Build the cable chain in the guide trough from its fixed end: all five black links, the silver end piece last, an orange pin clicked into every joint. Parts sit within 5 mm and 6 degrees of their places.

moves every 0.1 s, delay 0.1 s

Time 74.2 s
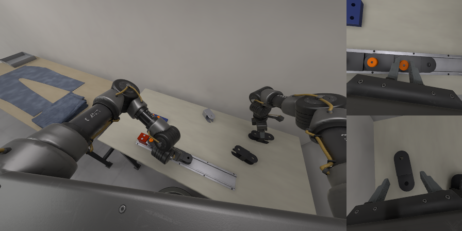C553 R645668345548586484469500405082e615574307 L505670315526588539583500444024e453581333

L500506500
L499508499
L499509500
L500510499
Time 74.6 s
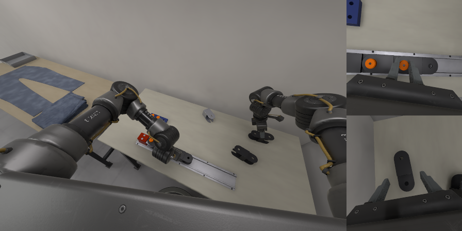C553 R645669345548586484469500405082e615574307 L505672315526588540583500444024e451583333

L500511499500500500500
L500511499
L500509500
hold
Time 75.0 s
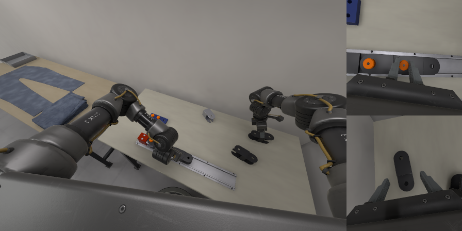C553 R645668345548586485469500405082e615574307 L505674316527587541583500444024e450585332

hold
hold
R504507500 L500504500
R508516499 L500501500
R514527496 L500500500
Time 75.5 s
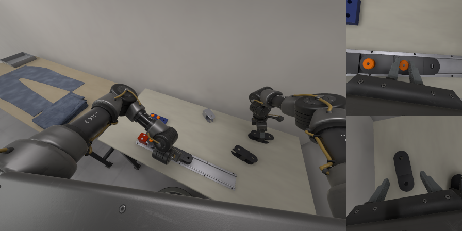C553 R645669345548586485469500405082e615575307 L505674316527587540583500444024e450585332

R517533495 L500500500500500500515
R516531494 L500500499500500500500
R511523496
R507513498
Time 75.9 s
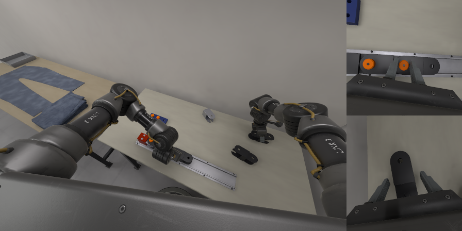C553 R651681342548586484469500405082e611585306 L505674315527588540583500444038e450585332

R503507499
hold
hold
hold
